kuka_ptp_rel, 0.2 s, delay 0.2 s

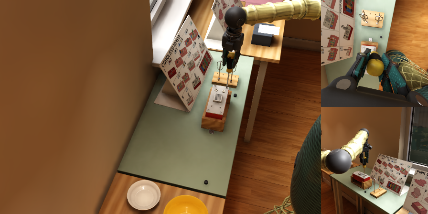R joints 114 74 81 121 -77 -100 140, 576 -390 274, -1 -1 -100, -100 3 1, 31. Torso joints 627. Base. Camera 286 888 1393, 31 -60 -74, -91 -42 -4

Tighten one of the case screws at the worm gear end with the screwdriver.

PTP_REL {A1 0.10, A2 0.01, A3 -0.09, A4 0.08, A5 -0.09, A6 0.12, A7 1.29}
GRIP(21.5)
